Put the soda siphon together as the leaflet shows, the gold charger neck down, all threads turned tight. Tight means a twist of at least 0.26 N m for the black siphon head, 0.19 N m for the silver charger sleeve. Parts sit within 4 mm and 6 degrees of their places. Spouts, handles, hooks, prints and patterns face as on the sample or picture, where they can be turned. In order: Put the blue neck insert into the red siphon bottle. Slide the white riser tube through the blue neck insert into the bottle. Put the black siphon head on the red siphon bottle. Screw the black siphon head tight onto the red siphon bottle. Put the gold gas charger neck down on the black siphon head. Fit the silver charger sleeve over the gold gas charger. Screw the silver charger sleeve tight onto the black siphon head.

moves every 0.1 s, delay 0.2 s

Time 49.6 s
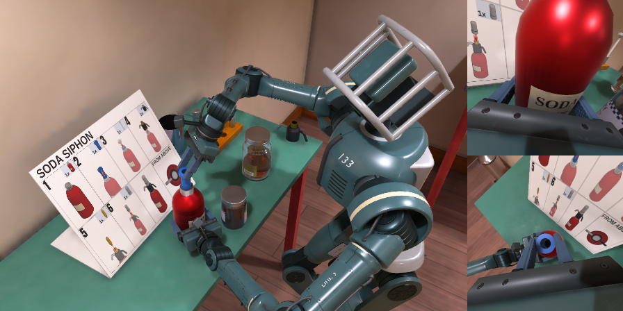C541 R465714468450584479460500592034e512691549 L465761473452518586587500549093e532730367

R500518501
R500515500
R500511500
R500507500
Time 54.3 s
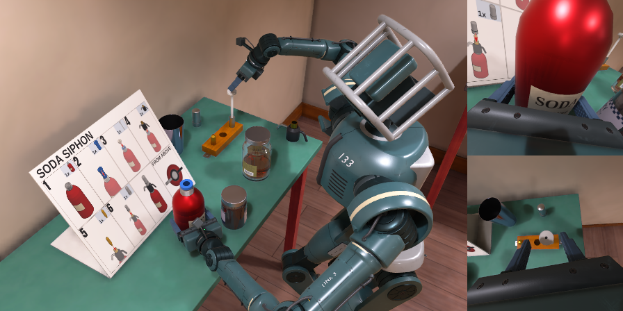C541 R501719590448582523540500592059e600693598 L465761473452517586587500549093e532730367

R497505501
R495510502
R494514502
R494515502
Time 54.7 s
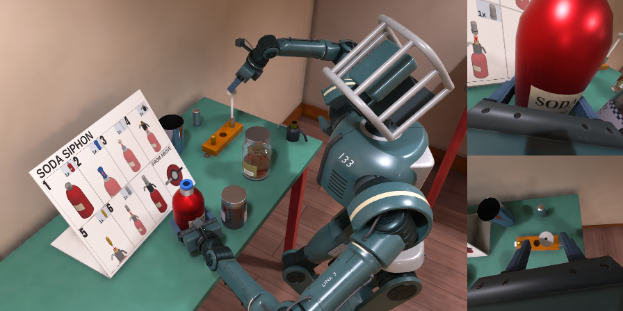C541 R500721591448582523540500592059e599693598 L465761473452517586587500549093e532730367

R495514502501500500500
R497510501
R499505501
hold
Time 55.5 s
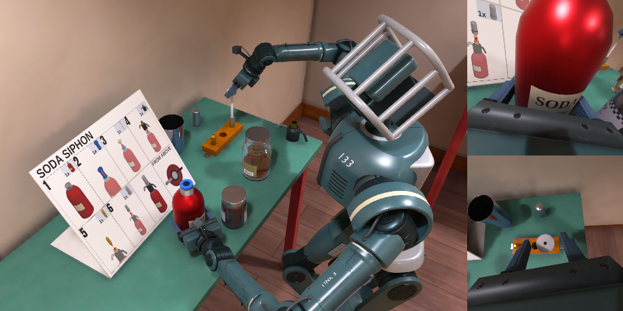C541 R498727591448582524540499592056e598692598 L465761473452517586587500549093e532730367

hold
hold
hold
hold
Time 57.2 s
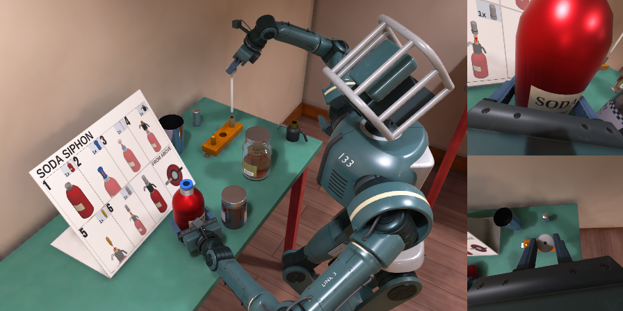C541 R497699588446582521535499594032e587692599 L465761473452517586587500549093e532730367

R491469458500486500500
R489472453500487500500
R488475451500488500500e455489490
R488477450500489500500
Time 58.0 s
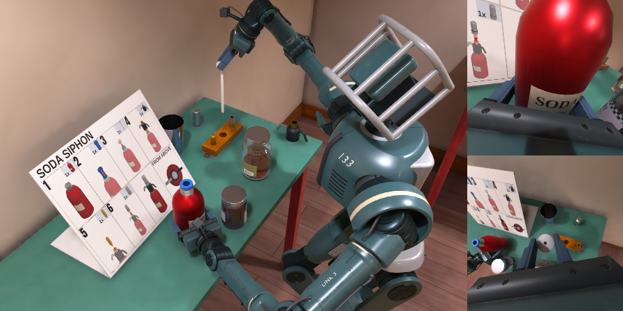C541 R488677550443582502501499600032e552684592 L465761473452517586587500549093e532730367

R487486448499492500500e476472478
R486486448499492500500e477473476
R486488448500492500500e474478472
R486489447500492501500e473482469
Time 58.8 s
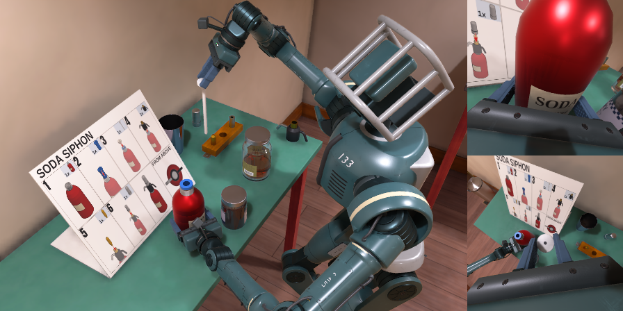C541 R476666505444582489479499598032e529665568 L465761473452517586587500549093e532731367

R486498447499492501500
R486502448500492500500
R486509452500492500500
R488514458500492500500
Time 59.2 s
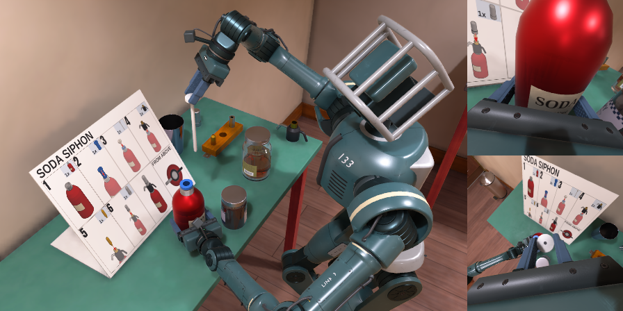C541 R470665483446582482468499595032e521662551 L465761473452517586587500549093e532731367

R491517470499493501500e492505485
R495518480499495501500
R498514491500497500500
R499508497
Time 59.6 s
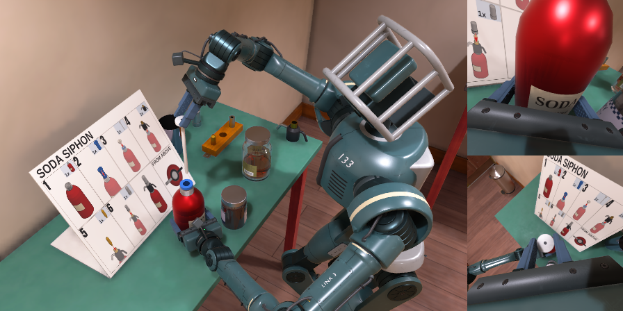C541 R466672469447582477459499591032e517664544 L465761473452517586587500549093e532731367

hold
R500501501
hold
hold
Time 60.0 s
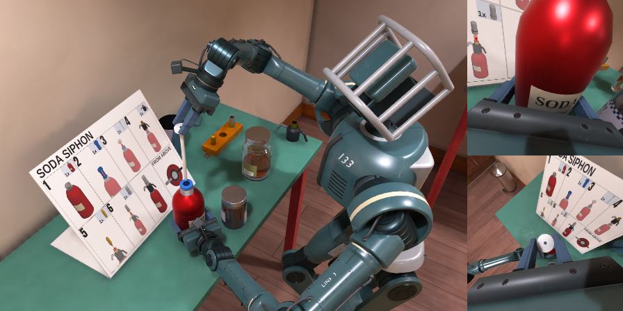C541 R466674468448582477458499591032e516665543 L465761473452517586587500549093e532731367

R500500500
R500501500
R500503500499500500500
R500506500
R500512500
R500520500
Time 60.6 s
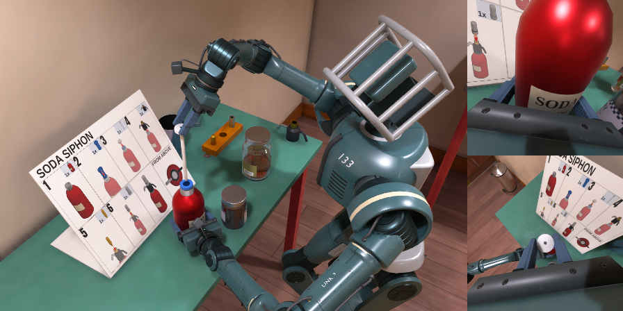C541 R466675468448582476458500591032e516666544 L465761473452517586587500549093e532731367

R499529500
R499536500
R500542500
R500544500
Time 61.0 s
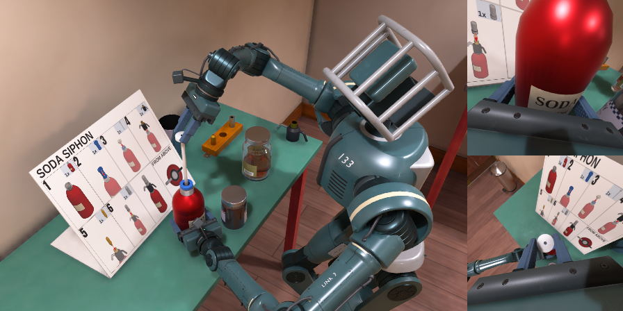C541 R466685468448582476458500591032e515672547 L465761473452517586587500549093e532731367

R500545500e498520509
R500544500e499519509
R500541500
R500536500
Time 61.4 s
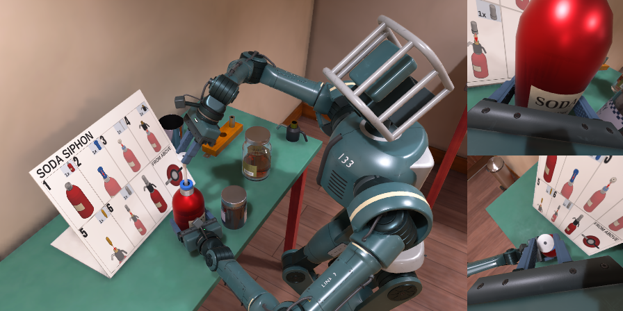C541 R466703468448582476458500591032e514681551 L465761473452517586587500549093e532730367

R500529500
R500523500
R500516500
R500512500
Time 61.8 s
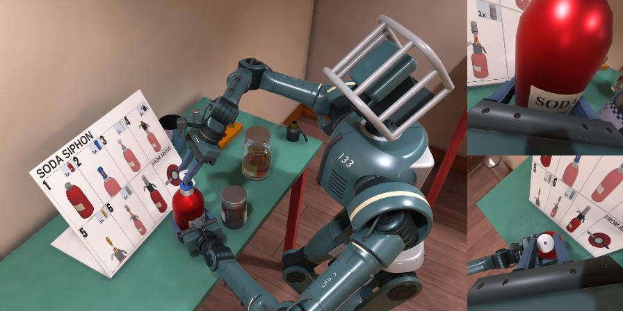C541 R466718468448582476458500591032e513687553 L465761473452517586587500549093e532730367

R500507501
hold
R500501500
hold
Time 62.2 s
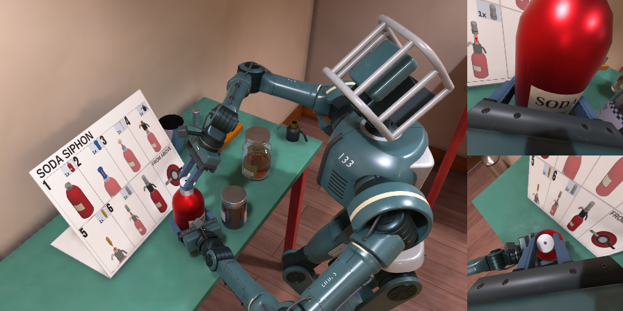C541 R466722468448582476458500591032e513689553 L465761473452517586587500549093e532730367

hold
R500501500500500500512
hold
hold
hold
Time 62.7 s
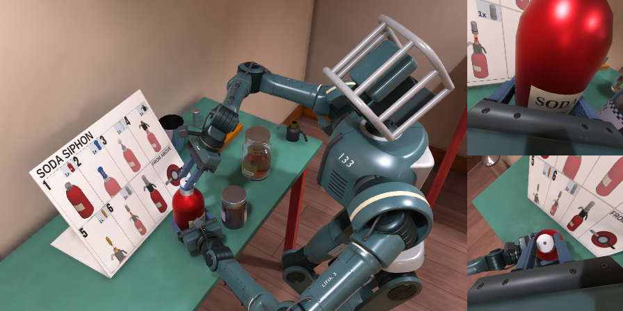C541 R466722468448582476458500591044e513689553 L465761473452517586587500549093e532730367

R500497500500500500513
R501494501
R505488507500503500500
R509482515501506499500
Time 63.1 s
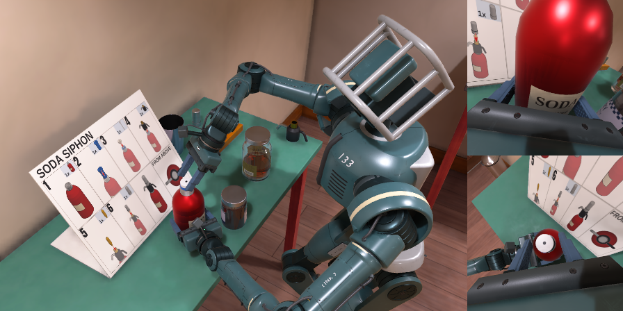C541 R466721468448582476458500591057e514689553 L465761473452517586587500549093e532730367

R513478526501511499519
R516479537501517498500
R517482547500522496500
R517488553500525495500e517488524
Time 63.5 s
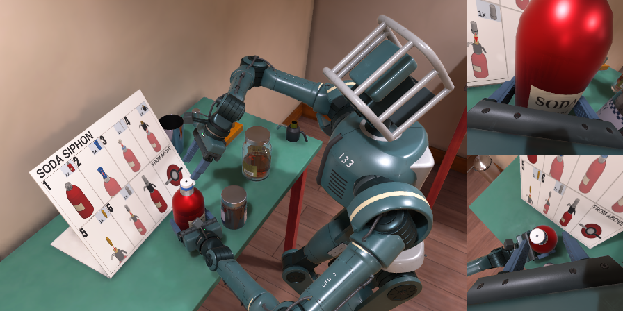C541 R471713479446583485473499596075e517684558 L465761473452517586587500549093e532730367

R517494557500528495500
R517499558500529495500
R516502558500530495500
R516506558500531495500e523496525
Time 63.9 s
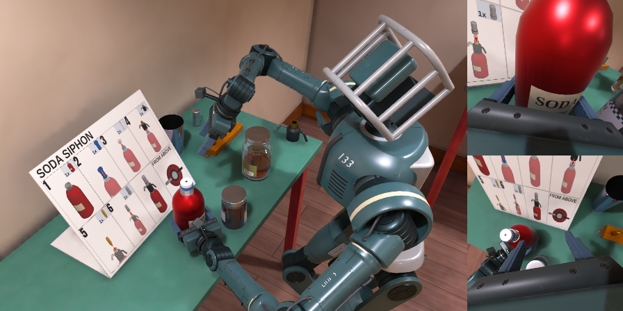C541 R478709502450586505511501599076e525681569 L465761473452517586587500549093e532731367

R516510557499531495500e526495525
R517512556498532495500e528496525
R518514553497533495500e527500523
R519515551496533495500e527506522
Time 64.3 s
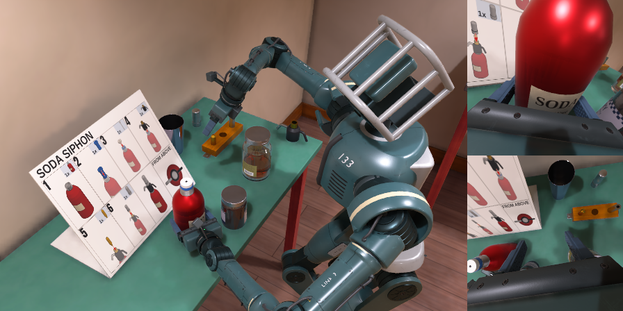C541 R486713526462590523553501585076e535680580 L465761473452517586587500549093e532730367

R520517548496533496500e526510520
R521518547496534496500
R523519544495535497500
R524519541495535498500
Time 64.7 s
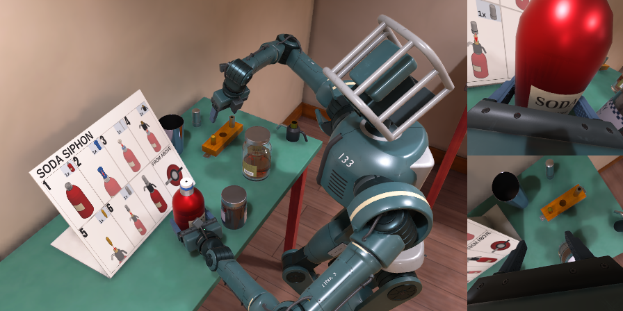C541 R494720547482593531587501549076e547683589 L465761473452517586587500549093e532730367

R526520539495536499500
R527520536494537499500
R529519532494537500500
R532518530494538501500
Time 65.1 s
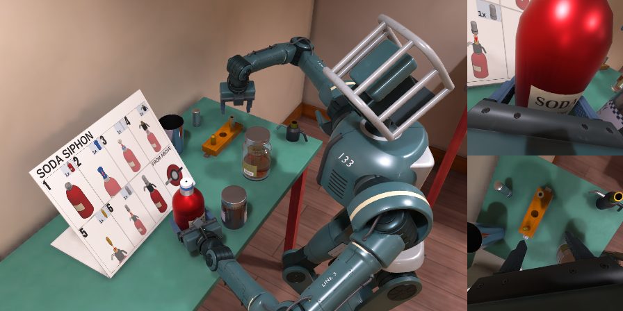C541 R505728563499596528600501498076e561690596 L465761473452517586587500549093e532730367

R534518527494538502500
R536517524494539502500
R538516520495540503500
R540515517495540504500e555513498
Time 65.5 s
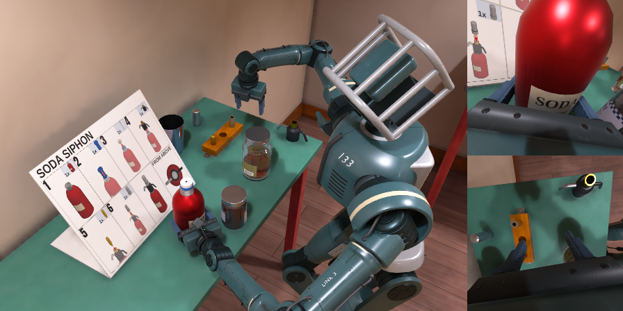C541 R520736575510598516583501445076e580694599 L465761473452517586587500549093e532730367

R543514514496541505500e561515494
R546512511496542506500e565509487
R547511508497541506500e566500480
R547511505499539506500
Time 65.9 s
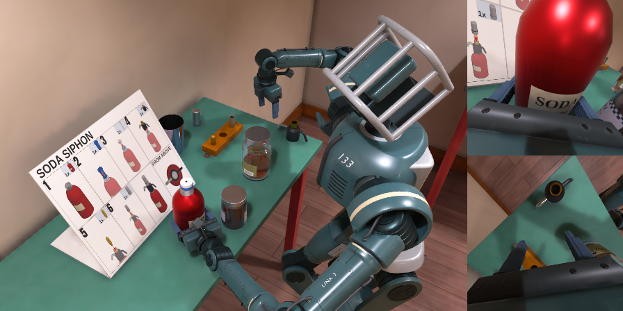C541 R538742581508600504537501407076e605699597 L465761473452517586587500549093e532731367

R542512503499534505500
R532513501499525504500
R520512501500516502500
R510511500500508501500
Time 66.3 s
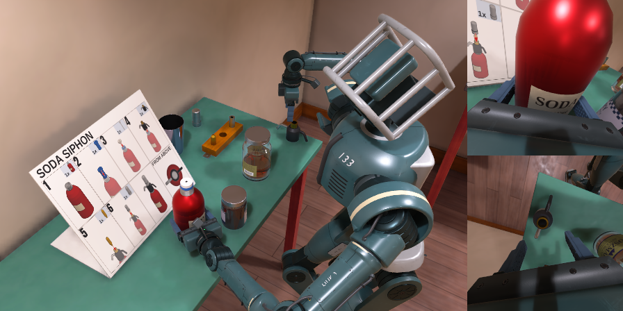C541 R555747582501600500489500401076e629700585 L465761473452517586587500549093e532730367

R503507500
hold
R500501500
hold
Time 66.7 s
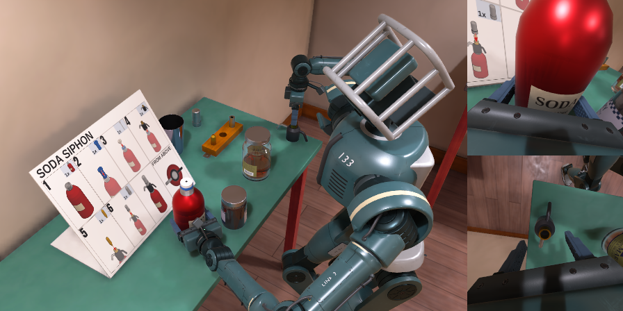C541 R558750582500600500482500402076e633700582 L465761473452517586587500549093e532730367

hold
R500501501
R500504501500500499500
R500510500e499503501
R500516500e500504500
R501521500501500500500e501502499
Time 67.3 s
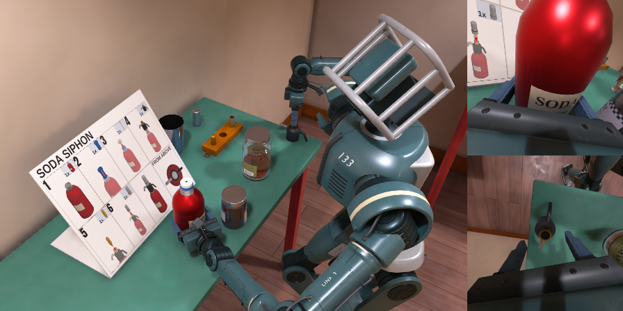C541 R558752582501600500482500402076e633700583 L465761473452517586587500549093e532730367

R500524500
R500525500
R500524500
R500519500e499502501
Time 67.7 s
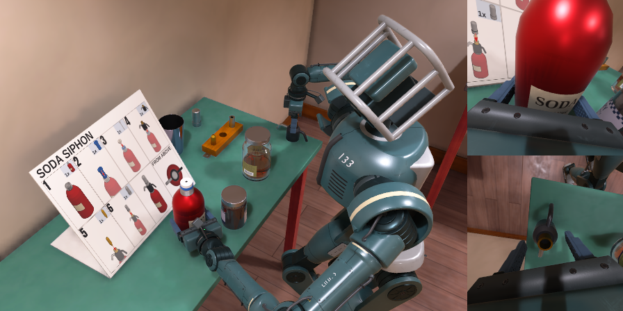C541 R558762582501600501482501402076e632701583 L465761473452517586587500549093e532730367

R500513500e499505500
R500508500
R500504500
hold
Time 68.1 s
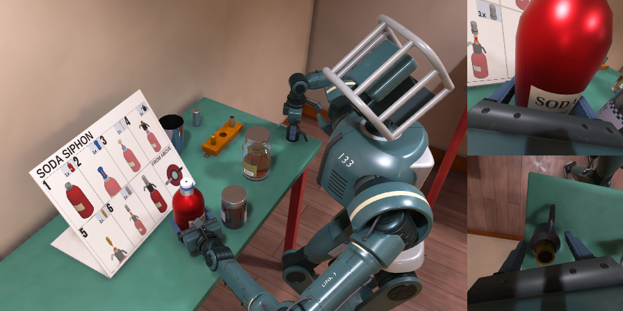C541 R558768582501600501482501402076e632702583 L465761473452517586587500549093e532730367

hold
R500500500500500500465
hold
hold
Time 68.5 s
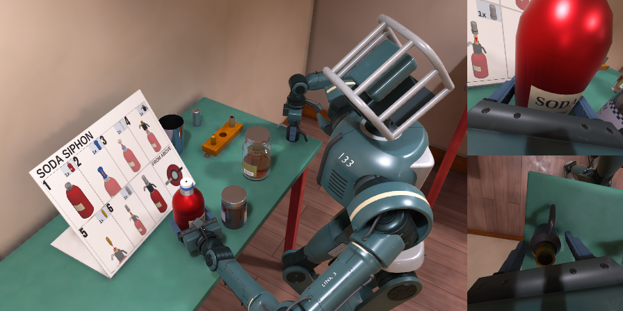C541 R558769582501600501482501402072e632702583 L465761473452517586587500549093e532730367

hold
hold
hold
hold
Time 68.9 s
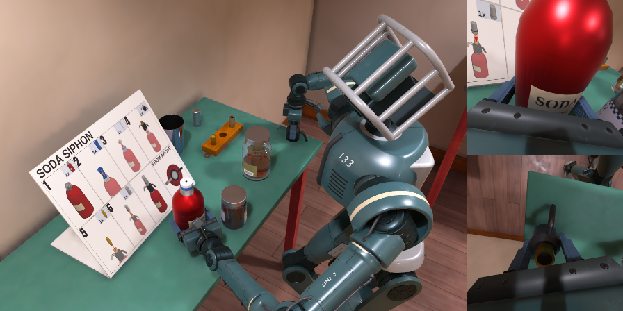C541 R558769582501600501482501402052e632702583 L465761473452517586587500549093e532730367

hold
R500497500
R499492500
R494484500500499500500
R486478500500497500500
R475473499500494500500
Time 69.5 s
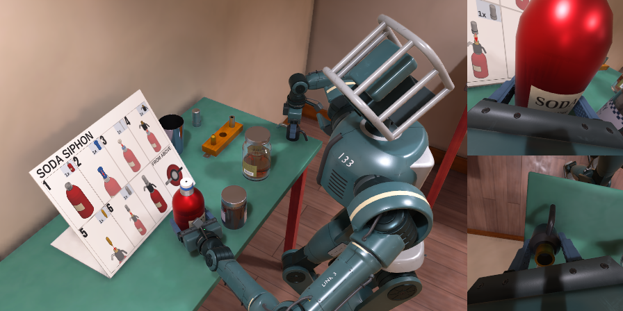C541 R558766582501600501482501402052e631701583 L465761473452517586587500549093e532730367

R466471498500491500500e465502521
R459470497500489500500e457500524
R455469495500488500500e449497523
R454469492500487500500e448494520
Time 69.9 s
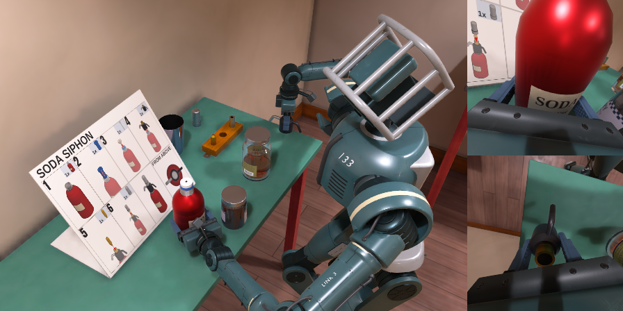C541 R546755582501600501492501400052e618701592 L465761473452517586587500549093e532731367

R454467491500486500500e448492516
R457469488500485500500e447492511
R458468485500485500500e448491507
R459468482500484500500
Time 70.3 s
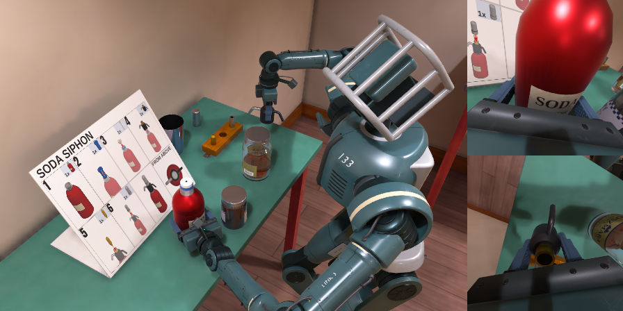C541 R527742579501600501512501401052e595698599 L465761473452517586587500549093e532731367

R460468479500482501500
R462469476500481501500
R463470473500481500500
R465471469500480500500
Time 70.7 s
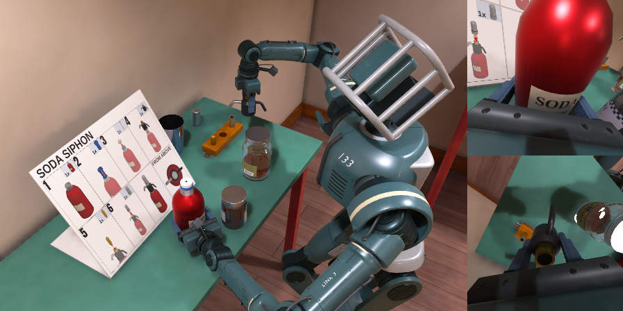C541 R510728571501600501536501407052e573692599 L465761473452517586587500549093e532730367

R467473466500480500500
R469474462500479500500
R471477459500478500500
R474480456500478501500e462482476
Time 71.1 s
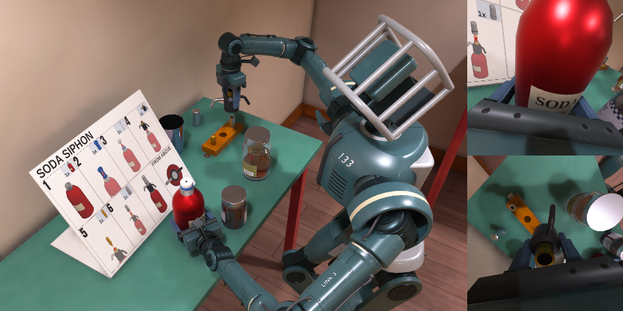C541 R495716557501600501561500421052e552686592 L465761473452517586587500549093e532730367

R477483454500478501500e466479474
R479485452500478501500e469476471
R481488450500478500500e472475469
R482491449500479500500e472479466
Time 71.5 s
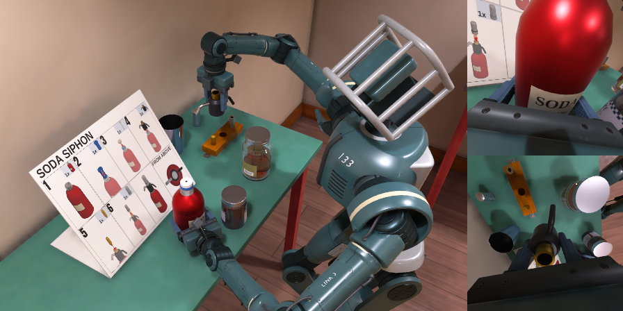C541 R484708538500600501584500445052e537677581 L465761473452517586587500549093e532730367

R484494449500479500500e473486465
R485497448499479500500e473493463
R486499446499479500500e475494461
R488501446500480501500
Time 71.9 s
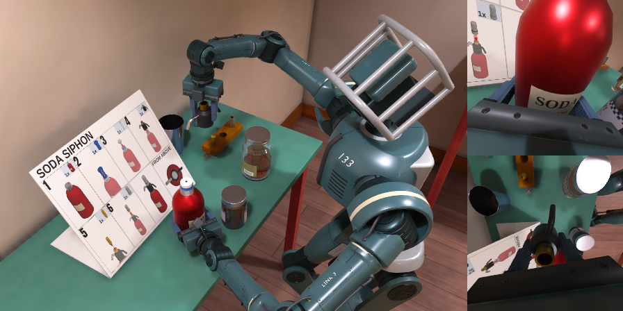C541 R477705517501600502597500474052e525671566 L465761473452517586587500549093e532731367

R489503447500481501500
R490506447499481500500
R490508447499481500500
R492509450500483501500e488500457
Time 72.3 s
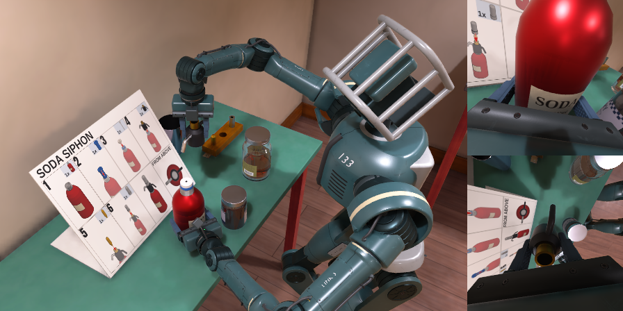C541 R471706494500600501600500504052e515670547 L465761473452517586587500549093e532731367

R493511454500485501500e491501460
R494511465500488501500e494504469
R496512477500492500500e495506478
R498510489500496500500e498504491
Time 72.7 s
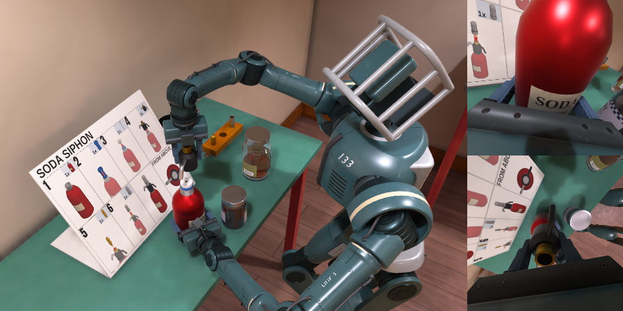C541 R468710473500600501596500528052e511671531 L465761473452517586587500549093e532731367

R499507496
hold
hold
hold
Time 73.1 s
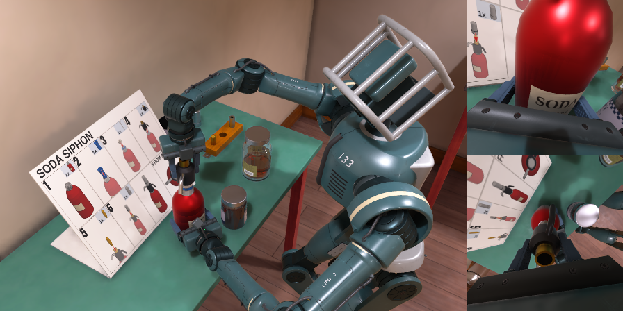C541 R467714469500600501594500533052e510672528 L465761473452517586587500549093e532730367

R500500500
R500501500499500500500
R500503500
R500505500
R500508499
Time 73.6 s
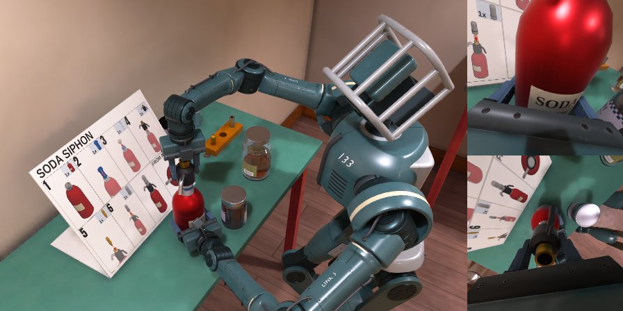C541 R467714469500600500594500533052e510673529 L465761473452517586587500549093e532730367

R500510500
R500510500
R500509501
R500508500
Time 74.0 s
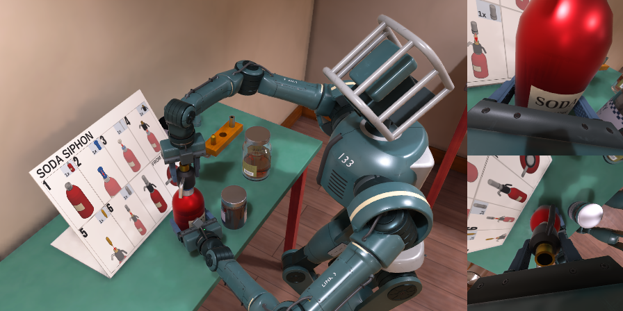C541 R467718469500600500594500533052e510674529 L465761473452517586587500549093e532730367

R500507500
R500506500
R500505501
R500504500
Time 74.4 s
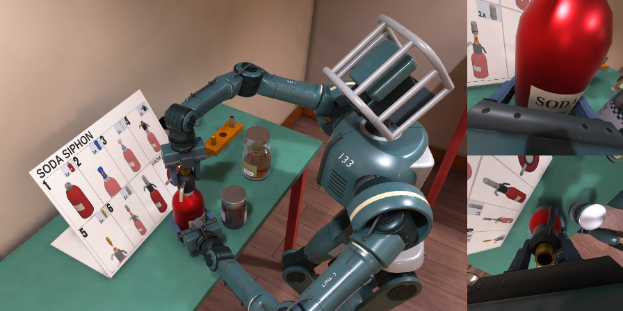C541 R467721469500600500594500533052e509677530 L465761473452517586587500549093e532730367

R500502500
R500502500
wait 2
R500502500500512499500
R500502500500525499500
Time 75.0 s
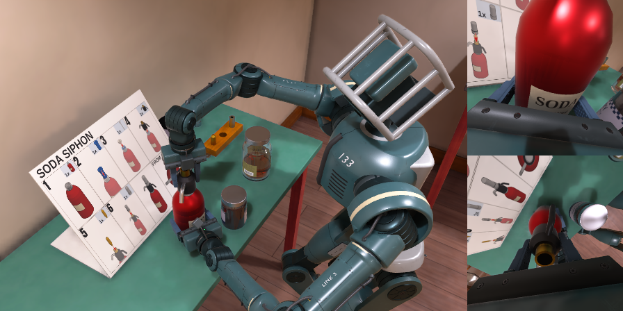C541 R467722469500600500594500533052e509677530 L465761473452517586587500549093e532730367

R500502500500538500500e501496500
R500502500499547499500
R500502500499553499500
R500502500499553499500e502496502
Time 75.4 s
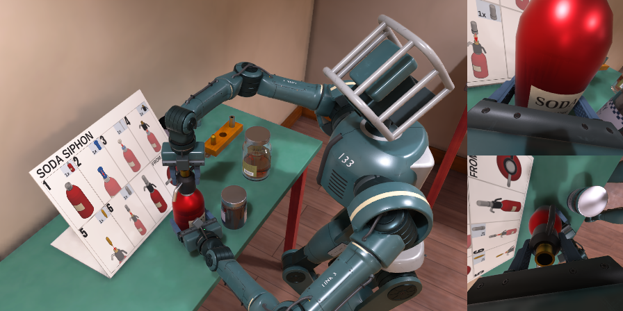C541 R467722469500600500599500483052e509676530 L465761473452517586587500549093e532730367

R501502500499553499500
R501502500499553500500
R501502500499553499500e501496501
R500502500499554499500
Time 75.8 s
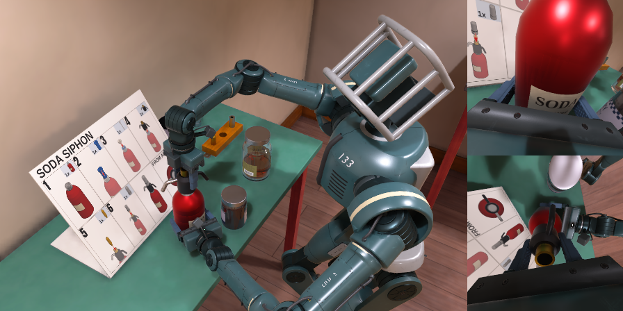C541 R467722469500600501559501420052e510674530 L465761473452517586587501549093e532731367

R500502499499554500500
R501501499499553500500e501495500
R501501499499553500500
R501501499499553500500
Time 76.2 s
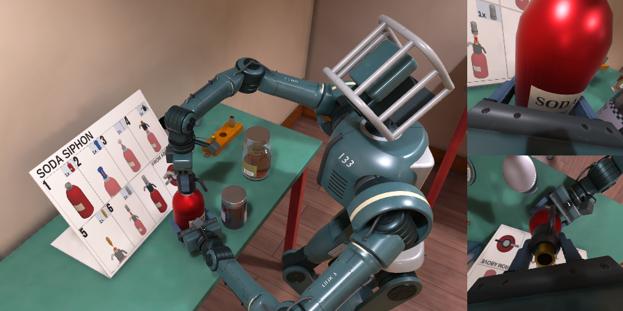C541 R467722469500600501486501401052e511672530 L465761473452517586587500549093e532731367

R500501499499553500500e502494500
R500501499499552500500
R500501499499553500500
R500501499499552500500e503493500
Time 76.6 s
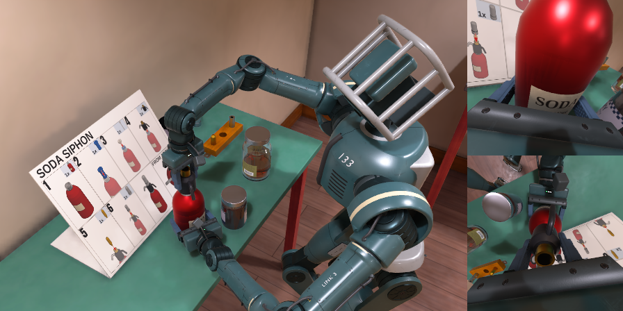C541 R467722469501600501421501439052e511670529 L465761473452517586587500549093e532731367

R500501499499553500500
R500501499500551501500
R500501499500539501500
R500501499500525500510
